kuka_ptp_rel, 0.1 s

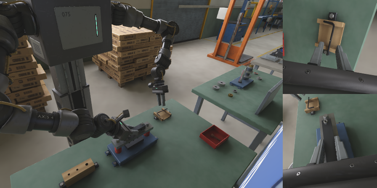R joints 67 31 -110 98 -10 -4 -118, 485 -12 115, 14 78 -61, 98 -18 0, 24. L joints 65 62 -120 116 -8 -34 -172, 427 318 62, 45 -24 -86, -84 22 -50, 30. Torso joints 884. Base. Camera 828 -402 670, -52 65 -55, 75 66 6

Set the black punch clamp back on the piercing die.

R: PTP_REL {A1 0.20, A2 0.07, A3 0.06, A4 0.18, A5 -0.16, A6 -0.02, A7 0.17}
R: GRIP(0.4)
